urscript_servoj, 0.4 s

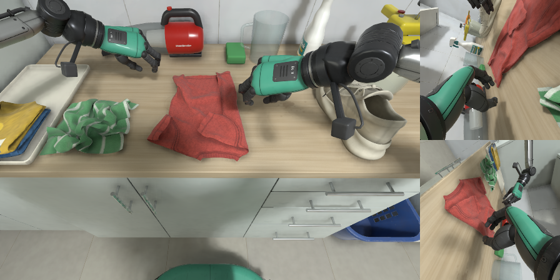R joints 86 67 -81 125 79 -42 -34, 485 -112 980, 52 1 -85, 10 99 7, 21, tips 15 29 125, 24 65 125, 6 65 126, -10 40 66, -22 39 59. L joints 92 50 -89 75 127 -47 -90, 643 183 959, 48 -13 -87, 1 99 -14, 28, tips 14 -25 124, 24 -69 125, 7 -68 125, -10 -40 66, -22 -39 59. Torso joints 247. Base. Head 0 46. Camera 132 0 1291, 60 0 -80, 0 -100 0
servoj([1.4965, 1.1724, -1.4142, 2.1791, 1.3826, -0.7250, -0.5904]) # right
rq_move(199) # right
set_thumb([0.015, 0.029, 0.125]) # right
set_index([0.024, 0.065, 0.125]) # right
set_middle([0.006, 0.065, 0.126]) # right
set_ring([-0.010, 0.040, 0.066]) # right
set_little([-0.022, 0.039, 0.059]) # right
servoj([1.5974, 0.8672, -1.5528, 1.3070, 2.2176, -0.8283, -1.5770]) # left
rq_move(180) # left
set_thumb([0.014, -0.025, 0.124]) # left
set_index([0.024, -0.069, 0.125]) # left
set_middle([0.007, -0.068, 0.125]) # left
set_ring([-0.010, -0.040, 0.066]) # left
set_little([-0.022, -0.039, 0.059]) # left
set_torso([0.247])
set_base([0.000, 0.000, 0.0000])
set_head([0.0011, 0.8013])

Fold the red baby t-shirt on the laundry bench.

servoj([1.5072, 1.1516, -1.4299, 2.1839, 1.3547, -0.7189, -0.5571]) # right
rq_move(201) # right
set_index([0.024, 0.064, 0.125]) # right
set_middle([0.006, 0.064, 0.126]) # right
set_ring([-0.010, 0.040, 0.065]) # right
set_little([-0.021, 0.040, 0.059]) # right
servoj([1.5920, 0.8556, -1.5508, 1.3033, 2.2145, -0.8120, -1.5653]) # left
rq_move(179) # left
set_thumb([0.015, -0.026, 0.124]) # left
set_little([-0.021, -0.039, 0.058]) # left
set_base([0.000, 0.000, -0.0002])
